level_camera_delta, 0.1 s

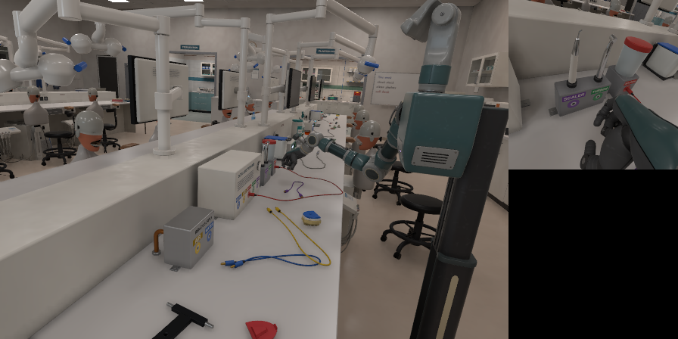R 189 423 1540, -34 92 -17, -45 0 89, 13, tips 17 27 106, 17 67 108, 7 43 75, -10 40 66, -21 39 59. Base. Camera 1385, 2 27 96, 100 -6 0

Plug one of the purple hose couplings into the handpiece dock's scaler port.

R502500500500500500501t500500500i500500500m500500500l500500500 B505499528
